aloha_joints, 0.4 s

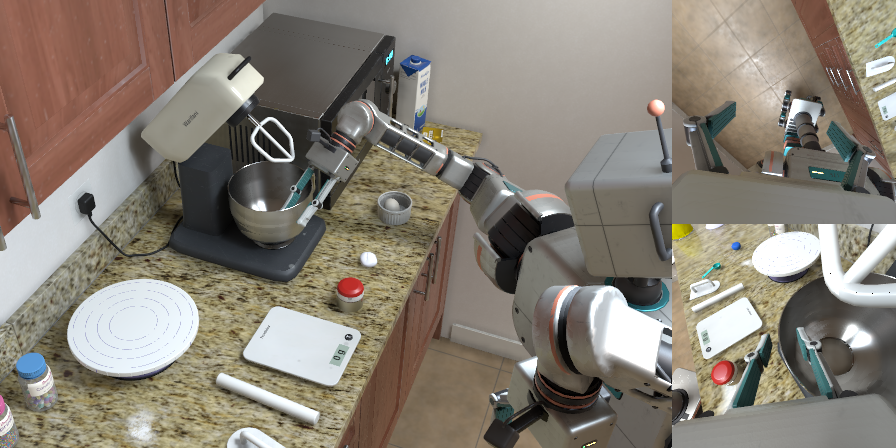R joints 135 125 -103 98 -107 99 106, 363 -705 1080, 71 28 -64, 36 -93 0, 44. L joints 159 27 -129 68 -99 151 149, 450 289 1444, 0 0 -100, 0 -100 0, 144. Torso joints 322. Camera 876 674 2262, -31 -70 -64, -92 40 2
[2.781, 0.463, -2.245, 1.189, -1.730, 2.642, 2.598, 1.00, 2.364, 2.181, -1.795, 1.715, -1.859, 1.733, 1.847, 0.31, 0.322]

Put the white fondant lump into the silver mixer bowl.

[2.782, 0.463, -2.245, 1.189, -1.730, 2.642, 2.598, 1.00, 2.343, 2.176, -1.752, 1.708, -1.854, 1.763, 1.834, 0.31, 0.322]
